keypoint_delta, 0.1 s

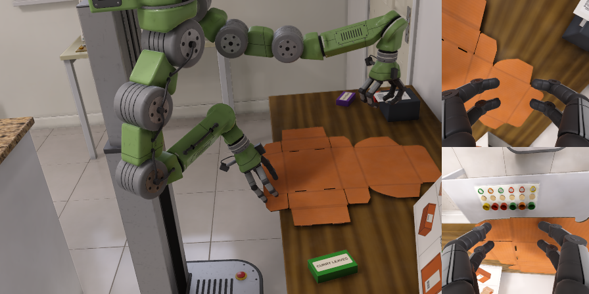R 55 823 1211, 47 88 -11, 9 7 99, 79, tips 18 -48 147, 18 47 147, -18 48 147, -18 -48 147. L 438 706 1447, -8 100 -2, 92 8 38, 48, tips 19 32 131, 18 -32 131, -18 -32 131, -18 32 131. Base. Camera 849, -5 49 87, 99 11 0

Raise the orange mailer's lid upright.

R499511499499499495499500504t500500499i500502500m500501500r500499500 L519507490503501492488497509t500500500i500499500m500499500r500501500 B500500500
